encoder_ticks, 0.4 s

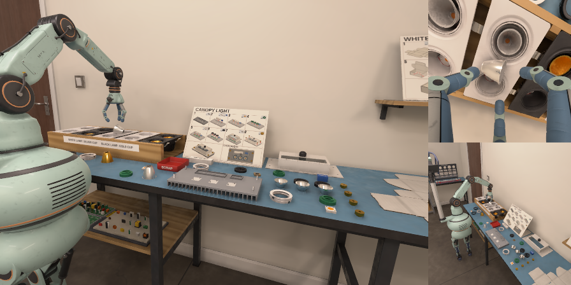R joints 84 40 80 9 60 -80, 52 -582 981, 0 0 -100, 99 -14 0, 72, tips 0 -44 147, 38 22 146, -38 22 147. Torso joints 273. Base. Camera -854 478 1150, 28 -93 -22, -96 -29 3
3003,2498,2963,2153,2728,1132,72,0,-44,147,38,22,146,-38,22,147,273,0,0,2048

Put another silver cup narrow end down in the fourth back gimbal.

2997,2496,2962,2152,2730,954,72,0,-44,146,38,21,146,-38,22,146,273,0,0,2048
